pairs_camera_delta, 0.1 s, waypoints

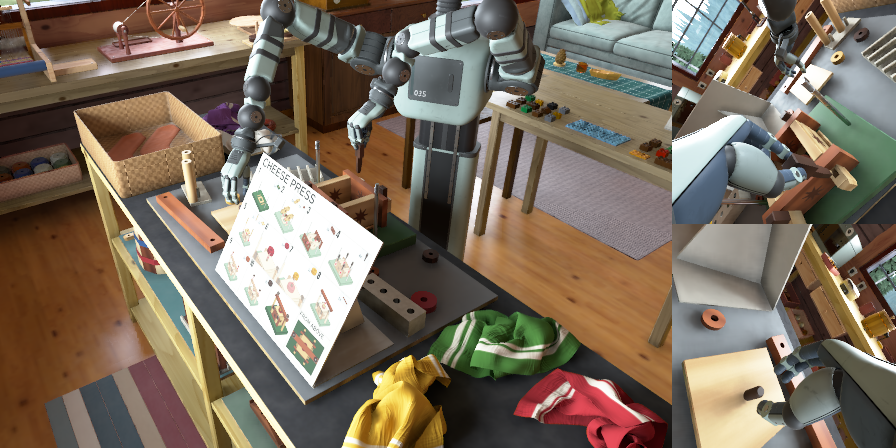R -248 -73 1425, 1 84 55, -46 49 -74, 33, tips 13 17 105, 20 63 105, 5 63 105, -8 34 55. L 61 -202 1417, 0 83 55, 85 -30 44, 3, tips 13 -27 104, 14 -48 106, 5 -38 53, -8 -36 46. Base. Camera 1633, 0 -84 -55

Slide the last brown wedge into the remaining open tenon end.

R: position x=+0 y=+0 z=-1 rotation rx=-0.1 ry=+0.0 rz=+0.1 grip=+1 thumb thumb_x=+0 thumb_y=-1 thumb_z=+0 index index_x=+0 index_y=+0 index_z=+0 middle middle_x=+0 middle_y=+0 middle_z=+0 ring ring_x=+0 ring_y=+0 ring_z=+0 | L: position x=-1 y=+6 z=+4 rotation rx=+0.0 ry=+0.0 rz=+0.1 grip=-3 thumb thumb_x=+2 thumb_y=-16 thumb_z=-5 index index_x=+3 index_y=+16 index_z=-7 middle middle_x=+0 middle_y=+0 middle_z=+0 ring ring_x=+0 ring_y=+0 ring_z=+0 | base forward=+0 left=-1 turn_left=+0.0
